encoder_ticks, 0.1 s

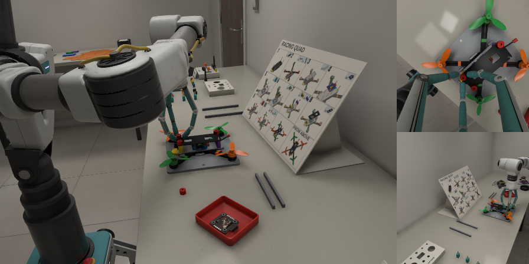R joints 105 38 -85 111 -84 96 -34, 467 -70 58, 0 0 -100, 30 -95 0, 22, tips 0 -17 200, 15 9 200, -15 9 200. Torso joints 212. Base. Camera 468 -859 428, 7 90 -42, 99 -11 -8
3245,2484,1086,3314,1095,3145,1662,22,0,-17,200,15,9,200,-15,9,200,212,0,0,2048

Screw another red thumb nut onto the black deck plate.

3229,2482,1105,3311,1088,3159,1229,22,0,-18,200,15,9,200,-15,8,200,212,0,0,2048
